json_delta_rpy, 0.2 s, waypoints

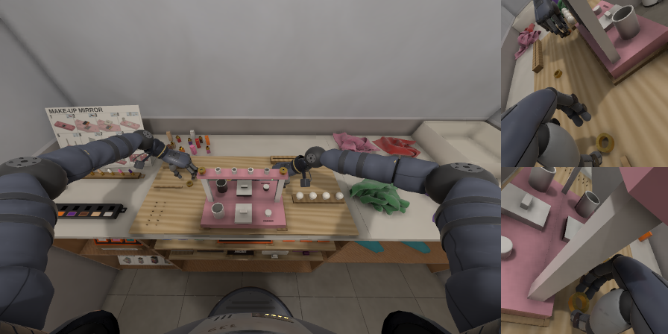R 552 -113 864, 1 2 -100, 30 95 2, 22, tips 15 29 124, 23 66 125, 6 65 125, -10 40 59, -21 39 53. L 596 285 877, 0 -2 -100, 0 100 -2, 44, tips 15 -18 124, 23 -76 125, 6 -77 125, -10 -40 66, -22 -39 60. Base. Head 0 48. Camera 130 0 1455, 67 0 -74, 0 -100 0

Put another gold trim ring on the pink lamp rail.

{"right": {"position": {"x": 10.0, "y": 0.0, "z": 120.0}, "rotation": {"roll": -0.3, "pitch": -0.1, "yaw": -14.8}, "grip": 0.07, "thumb": {"thumb_x": 0.8, "thumb_y": 12.3, "thumb_z": -3.6}, "index": {"index_x": -0.8, "index_y": -6.1, "index_z": -1.4}, "middle": {"middle_x": -0.1, "middle_y": -5.3, "middle_z": -1.6}, "ring": {"ring_x": -0.2, "ring_y": 1.8, "ring_z": -3.3}, "little": {"little_x": 0.3, "little_y": 0.1, "little_z": -0.6}}, "left": {"position": {"x": -0.6, "y": 0.5, "z": 1.3}, "thumb": {"thumb_x": 0.6, "thumb_y": 0.3, "thumb_z": 0.0}, "index": {"index_x": 0.0, "index_y": -0.1, "index_z": 0.0}, "middle": {"middle_x": 0.0, "middle_y": -0.3, "middle_z": -0.1}, "ring": {"ring_x": 0.9, "ring_y": 0.8, "ring_z": -0.6}, "little": {"little_x": 0.4, "little_y": 0.8, "little_z": -0.6}}, "base": {"forward": 0.3, "left": 0.0, "turn_left": 0.0}}
